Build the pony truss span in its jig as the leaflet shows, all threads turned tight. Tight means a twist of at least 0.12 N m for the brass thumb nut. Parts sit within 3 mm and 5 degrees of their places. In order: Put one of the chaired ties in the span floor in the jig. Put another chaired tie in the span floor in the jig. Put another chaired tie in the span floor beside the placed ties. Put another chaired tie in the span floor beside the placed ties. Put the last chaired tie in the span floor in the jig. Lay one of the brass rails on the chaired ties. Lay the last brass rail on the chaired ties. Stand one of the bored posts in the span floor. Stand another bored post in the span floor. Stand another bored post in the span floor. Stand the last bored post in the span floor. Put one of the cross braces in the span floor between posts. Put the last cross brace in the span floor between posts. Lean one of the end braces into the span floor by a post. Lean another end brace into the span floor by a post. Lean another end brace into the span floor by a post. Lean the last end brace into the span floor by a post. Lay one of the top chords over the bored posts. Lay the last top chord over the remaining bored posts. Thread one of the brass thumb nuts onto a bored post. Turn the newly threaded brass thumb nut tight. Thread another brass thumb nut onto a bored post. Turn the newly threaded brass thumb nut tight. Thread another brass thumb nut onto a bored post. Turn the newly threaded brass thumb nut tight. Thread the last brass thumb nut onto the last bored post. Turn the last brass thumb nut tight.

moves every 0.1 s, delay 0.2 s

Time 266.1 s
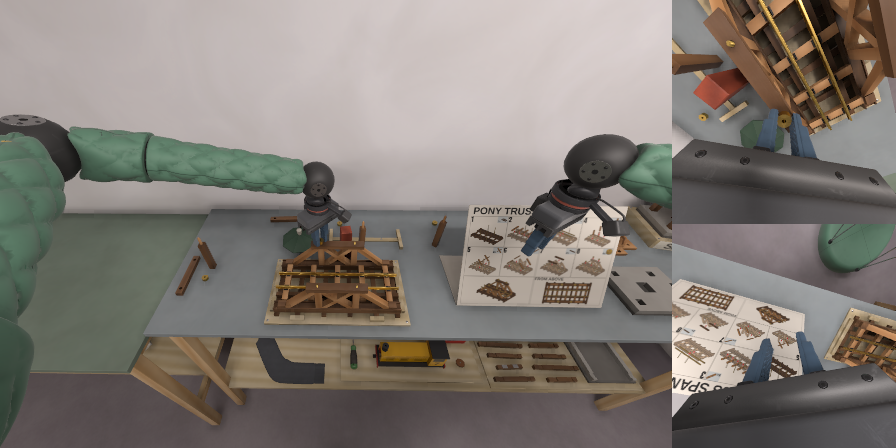C543 R608613346500600500411500453034e692545253 L487646382500600500415500448018e370555349 E501543

L499499499500556500500
L499499499500557500500e505497503
L499499499500556500500
L499499499500556500500e505497503
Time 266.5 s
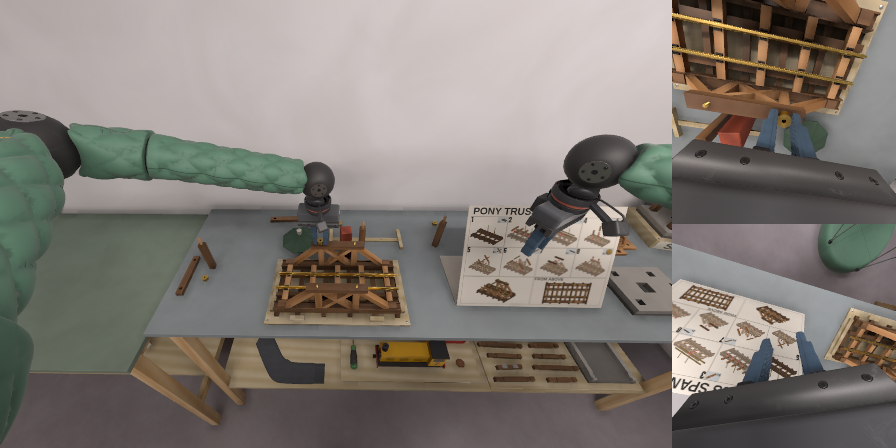C543 R608613346500600500411500453034e692545253 L487647382500600500404500527018e371553349 E501543

L499499499500558499500
L499499499500556499500e506498503
L499499499500557500500
L499499499501556500500e508497504
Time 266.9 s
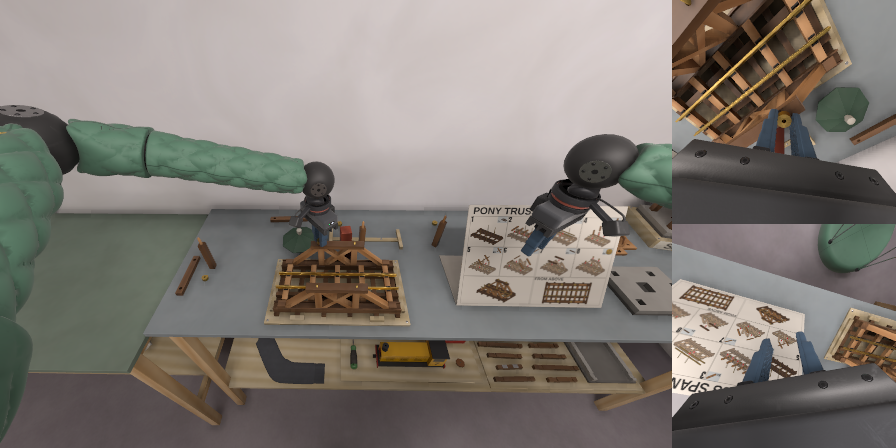C543 R608613346500600500411500453034e692545253 L487646382500600500454501589018e371551349 E501543

L499499499501556500500
L499499499501557500500e505497503
L499499499500557500500
L499499499500556500500e506500503
